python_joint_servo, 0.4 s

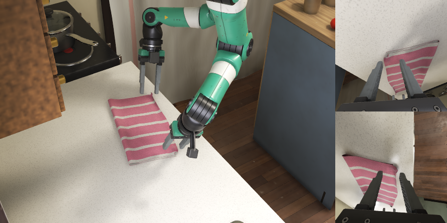R joints 31 -41 123 -153 86 55, 95 -127 30, 20 42 -89, -98 2 -21, 40. L joints 49 -38 123 -156 97 37, 87 148 31, 17 -43 -89, 98 -3 20, 40. Torso joints 558. Base. Camera 338 1029 966, -19 -73 -66, -96 27 -1
right.servo_j([0.540, -0.714, 2.150, -2.663, 1.497, 0.953])
right.gripper.move(0.040)
left.servo_j([0.857, -0.671, 2.142, -2.715, 1.690, 0.646])
left.gripper.move(0.040)
torso.move(0.558)
base.move(0.000, 0.000, 0.000)

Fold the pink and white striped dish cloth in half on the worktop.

right.servo_j([0.490, -0.732, 2.443, -2.656, 1.719, 1.124])
right.gripper.move(0.044)
left.servo_j([0.814, -0.683, 2.432, -2.679, 1.923, 0.808])
left.gripper.move(0.044)
